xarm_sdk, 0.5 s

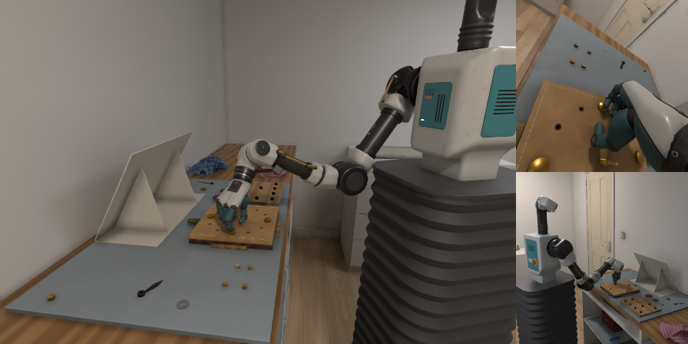R 558 -125 47, 3 2 -100, 65 76 4, 18, tips 17 24 106, 17 69 108, 6 44 74, -10 40 66, -22 39 59. Base. Camera 635 620 434, -18 -94 -28, -98 19 0
arm.set_servo_cartesian([557.6, -124.9, 47.1, 178.0, 0.6, 139.8])
arm.set_gripper_position(158)
arm.move_thumb(16.7, 23.6, 106.3)
arm.move_index(16.9, 69.1, 108.0)
arm.move_middle(6.5, 43.9, 74.1)
arm.move_ring(-9.5, 40.3, 65.9)
arm.move_little(-21.6, 39.2, 59.1)
base.move(0.0, 0.0, 0.0)

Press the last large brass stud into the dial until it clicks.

arm.set_servo_cartesian([553.2, -136.7, 72.4, 179.9, 0.1, 139.7])
arm.set_gripper_position(186)
arm.move_thumb(17.2, 23.0, 106.8)
arm.move_index(15.5, 75.2, 112.5)
arm.move_middle(6.5, 43.9, 74.3)
arm.move_ring(-9.5, 40.3, 66.1)
arm.move_little(-21.1, 39.0, 58.2)
base.move(0.0, -0.1, 0.0)
